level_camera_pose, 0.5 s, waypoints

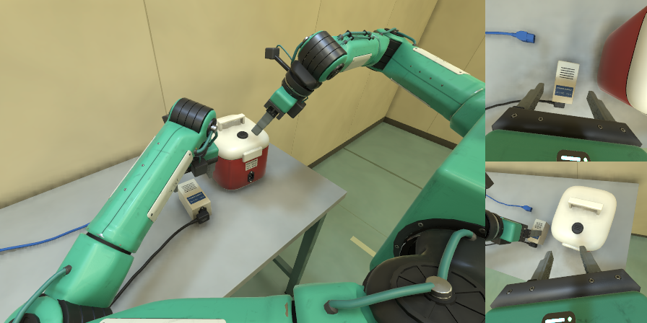R 58 308 528, -48 85 19, 46 6 89, 54. L -121 432 450, -14 97 21, 83 0 56, 88. Camera 555, 2 63 77, 100 -2 0
R515577382452585519546506589054 L470608362486597521583500556088

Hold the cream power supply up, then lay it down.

L473600358486597520583501556088
